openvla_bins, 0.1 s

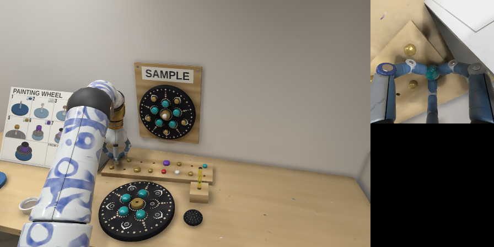R -273 142 962, -9 89 45, -25 -45 86, 22, tips 0 -19 132, 16 9 131, -16 10 132. Base. Camera 1377, 1 -90 -44

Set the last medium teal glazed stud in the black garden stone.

133 125 124 128 125 126 13 128 128 128 127 128 128 128 128 128 128 128 128
